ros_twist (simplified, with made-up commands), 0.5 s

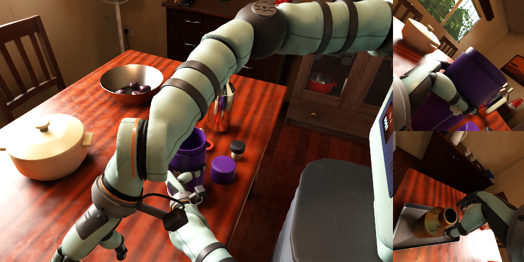R 422 271 255, 1 0 -100, 56 83 0, 61, tips 12 2 105, 18 75 106, 3 76 106. L 447 -102 128, -4 -100 3, -100 4 0, 81, tips 13 13 102, 18 -97 98, 4 -98 100. Base. Camera 227 407 674, 28 -73 -63, -92 -38 4

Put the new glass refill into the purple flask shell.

right_twist: {linear: {x: 0.012, y: -0.218, z: 0.027}, angular: {x: 0.00, y: 0.00, z: -0.23}}
right_gripper: {position: 0.064}
right_thumb: {thumb_x: 0.000, thumb_y: 0.004, thumb_z: 0.000}
right_index: {index_x: 0.000, index_y: -0.001, index_z: -0.002}
right_middle: {middle_x: 0.002, middle_y: -0.002, middle_z: 0.000}
left_twist: {linear: {x: 0.000, y: -0.001, z: 0.000}, angular: {x: 0.00, y: 0.00, z: 0.00}}
left_gripper: {position: 0.081}
left_thumb: {thumb_x: 0.000, thumb_y: 0.000, thumb_z: 0.000}
left_index: {index_x: 0.000, index_y: 0.000, index_z: 0.000}
left_middle: {middle_x: 0.000, middle_y: 0.000, middle_z: 0.000}
cmd_vel: {linear: {x: 0.000, y: 0.000}, angular: {z: 0.000}}
